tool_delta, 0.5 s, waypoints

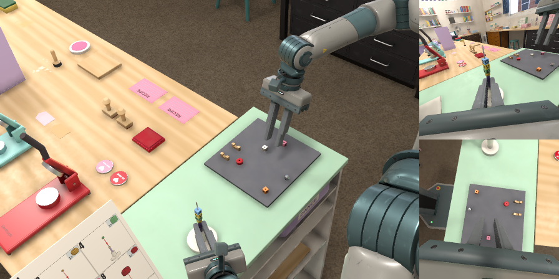R 100 938 888, -22 95 -22, -71 0 71, 27. L -104 966 623, -27 34 90, 96 1 28, 9. Base. Camera 1833, -6 72 69, 100 8 0

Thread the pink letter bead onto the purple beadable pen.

R420511506500500501500 L499500501500500500491 B500500500
